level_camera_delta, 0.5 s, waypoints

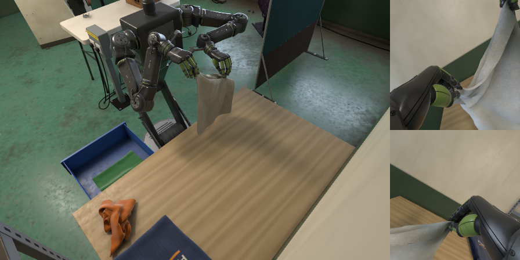R -28 637 886, 50 81 -31, 56 -57 -60, 0, tips 15 40 125, 22 53 126, 5 52 126, -13 47 122, -28 49 109. L 115 759 1024, 28 81 -52, -56 58 60, 0, tips 15 -44 123, 26 -54 126, 5 -45 123, -12 -47 122, -28 -49 109. Base. Camera 1849, -3 76 65, 100 5 0

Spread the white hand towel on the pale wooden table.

R500500500500500500500t504536482i497477490m500490495r500500500l500500500 L500500500t504473484i493518491m500505496r500499500l500500500 B500500500
